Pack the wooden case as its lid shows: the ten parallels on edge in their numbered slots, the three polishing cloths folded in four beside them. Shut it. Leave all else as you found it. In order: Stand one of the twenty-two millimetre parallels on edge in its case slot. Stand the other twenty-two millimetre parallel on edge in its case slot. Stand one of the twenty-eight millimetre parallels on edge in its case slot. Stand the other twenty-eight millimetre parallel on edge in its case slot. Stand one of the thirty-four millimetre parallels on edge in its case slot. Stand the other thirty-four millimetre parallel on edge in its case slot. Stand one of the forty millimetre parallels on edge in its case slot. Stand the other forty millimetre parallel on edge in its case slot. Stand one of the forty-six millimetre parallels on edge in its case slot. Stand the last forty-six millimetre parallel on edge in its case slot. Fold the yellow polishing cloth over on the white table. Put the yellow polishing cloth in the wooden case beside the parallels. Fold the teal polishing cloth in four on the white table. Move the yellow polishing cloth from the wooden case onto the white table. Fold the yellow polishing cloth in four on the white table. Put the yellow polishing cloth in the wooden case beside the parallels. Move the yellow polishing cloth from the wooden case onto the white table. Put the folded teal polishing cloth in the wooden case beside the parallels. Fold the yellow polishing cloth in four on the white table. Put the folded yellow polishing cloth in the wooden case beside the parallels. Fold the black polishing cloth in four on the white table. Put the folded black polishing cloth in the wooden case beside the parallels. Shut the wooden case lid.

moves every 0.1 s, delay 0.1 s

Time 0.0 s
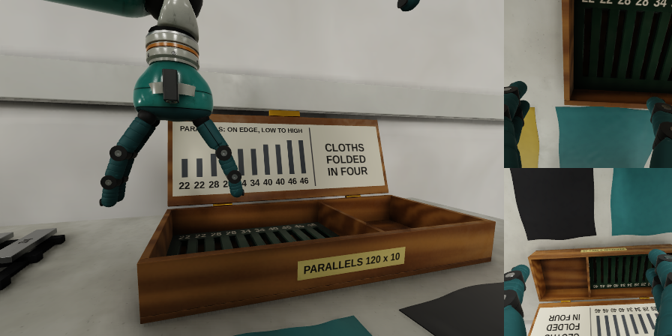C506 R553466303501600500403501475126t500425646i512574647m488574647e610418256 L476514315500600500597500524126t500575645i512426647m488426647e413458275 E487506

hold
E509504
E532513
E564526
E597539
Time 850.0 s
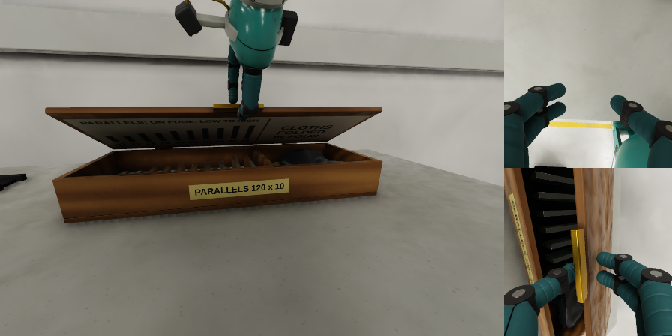C517 R497500342485570569485429569018t500482645i512518647m488517647e577437306 L413497269500600500598500521049t500533645i512468647m488467646e368440209 E488517

R501512496e497504502
R501511497i500501500m500501500e499507503
R501511497t500502499e498508503
R500509498t500502499m500501500e498504502
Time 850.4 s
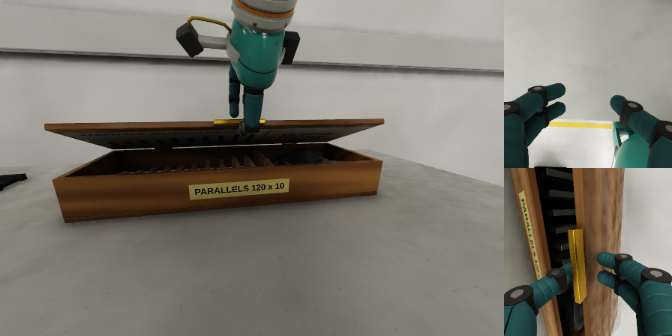C517 R498505341485571569485429569021t500480645i512518647m488518647e576439307 L413497269500600500598500521049t500533645i512468647m488467646e368440210 E488517

R500508498t500502499
R501509498
R500505500
R500504500
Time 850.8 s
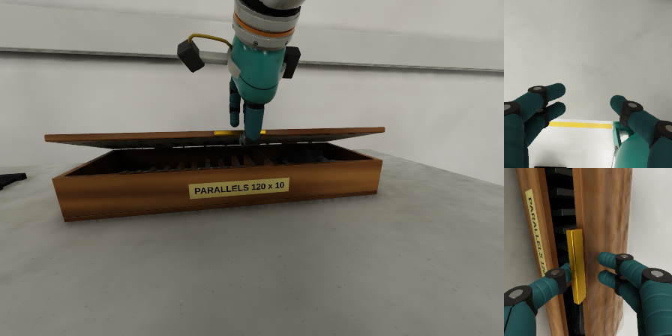C517 R498509340485570570485429569022t500480645i512519647m488519647e575440308 L413496269500600500598500521049t500533645i512468647m488467646e368440210 E488517

R500502500
R500502500
R500501500t500502500
hold
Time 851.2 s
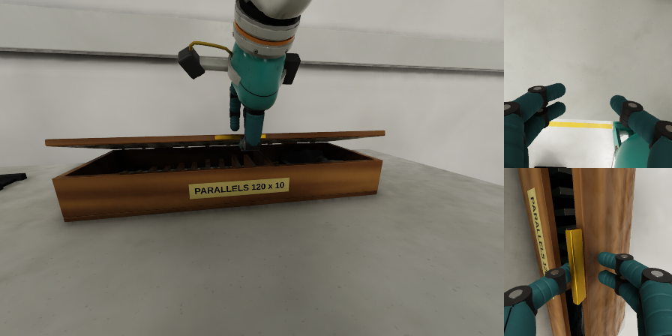C517 R498510340485570569485429569022t500480645i512519647m488519647e575441309 L413496269500600500598500521049t500533645i512468647m488467646e368440210 E488517

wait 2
R500500500i500501500m500501500
R500502499
R501503499t500502499i500502500m500502500
R501505498m500501500
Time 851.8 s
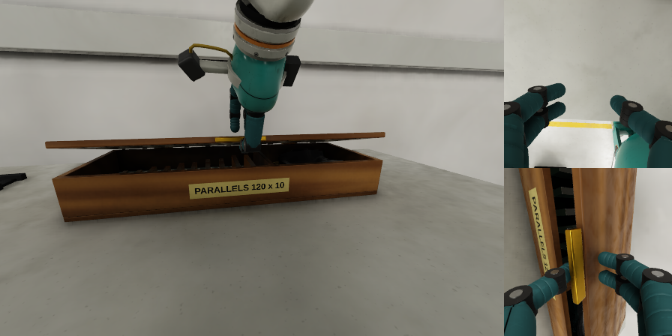C517 R498511339485570570485429569023t500479646i512519647m488519647e575442309 L413496269500600500598500521049t500533645i512468647m488467646e368440210 E488517

R501506497t500501499i500502500m500502500
R500506497t500500499m500501500
R500505498t500499499i500502500m500502500
R500505498
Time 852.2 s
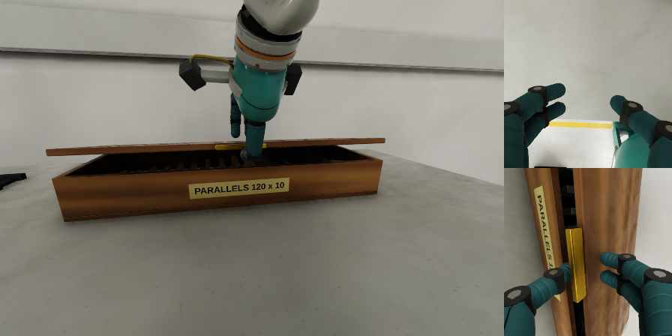C517 R498514338485570570485429569027t500477645i512521647m488521647e575443309 L413496269500600500598500521049t500533645i512468647m488467646e368440209 E488517

R500506499
R500506499
R500505499t500501500m500501500
R500505500
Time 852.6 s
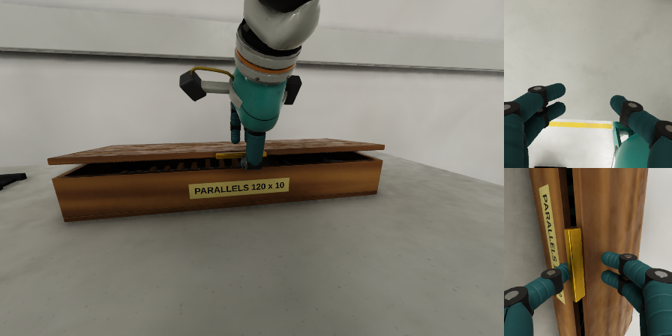C517 R498516338485570569485429569030t500475645i512522647m488522647e574445310 L413496269500600500598500521049t500533645i512468647m488467646e368440210 E488517

R500505500i500501500
R500505500
R500505500t500503499
R500504500
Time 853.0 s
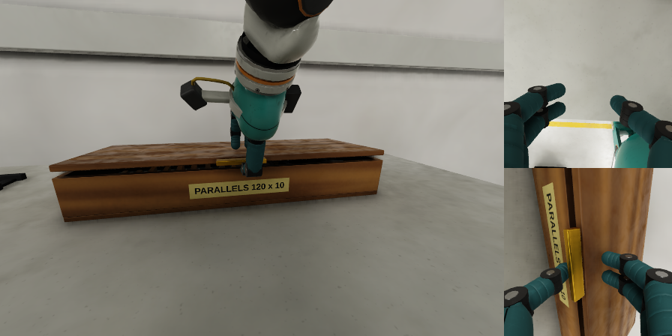C517 R498519338485570569485429569032t500474646i512523647m488523647e574447310 L413496269500600500598500521049t500533645i512468647m488467646e368440210 E488517

R500504500
R500504500t500504499
R500503500
R500503500
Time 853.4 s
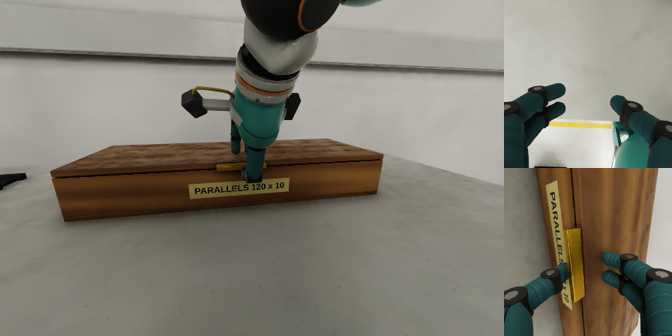C517 R498521338485570569485429569032t500474646i512523647m488523647e573449311 L413496269500600500598500521049t500533645i512468647m488467646e368440210 E488517

R500503500t500504499
R500503499
R500503499e498498500
hold
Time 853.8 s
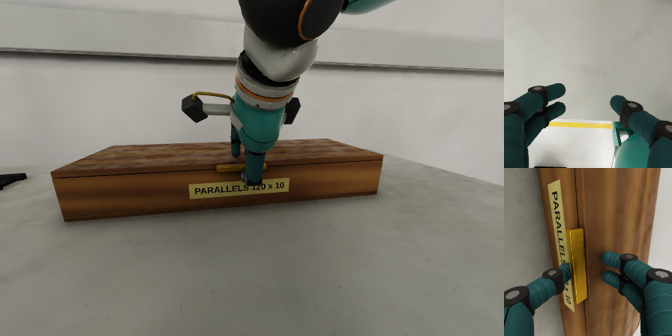C517 R498522338485570570485429569029t500477645i512523647m488523647e573450311 L413496269500600500598500521049t500533645i512468647m488467646e368440210 E488517

Rt500499501
Rt500498501
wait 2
R500501500t500499500
hold
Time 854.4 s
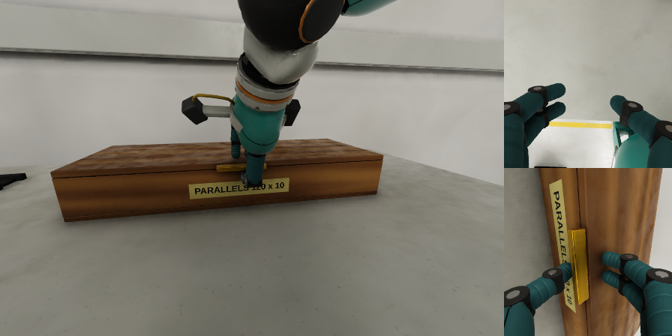C517 R498522338485570569485429569030t500476646i512523647m488523647e573449311 L413496269500600500598500521049t500533645i512468647m488467646e368440210 E488517

R500502500
R500502500
R500503500
R500504500
